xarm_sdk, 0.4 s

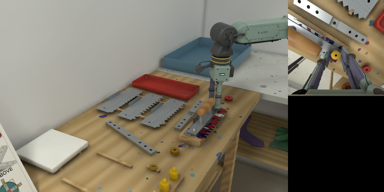R 590 11 879, 0 0 -100, 71 -71 0, 32. Base. Camera 67 890 1366, 65 -63 -43, -70 -71 0
arm.set_servo_cartesian([589.7, 11.1, 878.8, -179.8, 0.0, 44.9])
arm.set_gripper_position(228)
base.move(0.0, 0.0, 0.0)

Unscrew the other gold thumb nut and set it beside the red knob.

arm.set_servo_cartesian([589.5, 10.9, 878.6, -179.8, 0.0, -6.7])
base.move(-0.2, 0.0, 0.0)
